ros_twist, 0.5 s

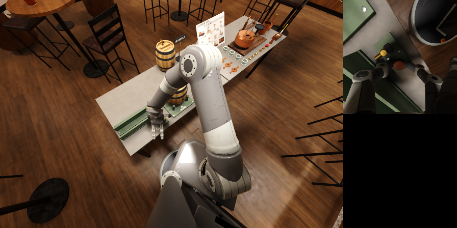R 228 425 42, -1 0 -100, -88 -48 1, 36, tips 0 -31 176, 30 124 157, 0 29 178, -30 125 157. Base. Camera -6 186 917, 37 20 -91, 47 -88 0

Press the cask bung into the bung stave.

twist: {linear: {x: 0.000, y: -0.001, z: -0.004}, angular: {x: 0.00, y: 0.00, z: 0.00}}
gripper: {position: 0.012}
thumb: {thumb_x: 0.000, thumb_y: 0.006, thumb_z: 0.000}
index: {index_x: 0.000, index_y: 0.000, index_z: 0.000}
middle: {middle_x: 0.000, middle_y: -0.005, middle_z: 0.000}
ring: {ring_x: 0.000, ring_y: 0.000, ring_z: 0.000}
cmd_vel: {linear: {x: 0.000, y: 0.000}, angular: {z: 0.000}}
